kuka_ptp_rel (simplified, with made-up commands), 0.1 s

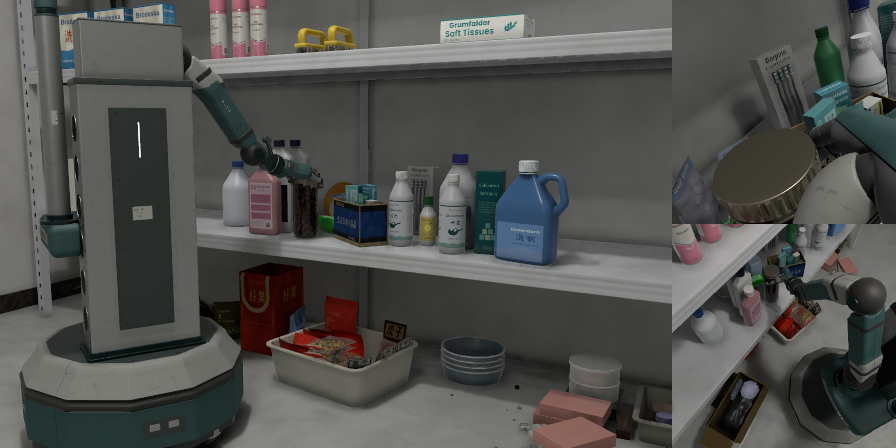R joints 84 21 123 -27 71, 161 -598 623, 63 -57 -53, -68 -73 -4, 73, tips 13 3 124, 21 90 125, 4 92 126. Torso joints 202. Camera -1731 359 807, 86 -49 -15, -49 -87 0

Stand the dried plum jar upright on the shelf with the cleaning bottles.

GRIP(57.8)
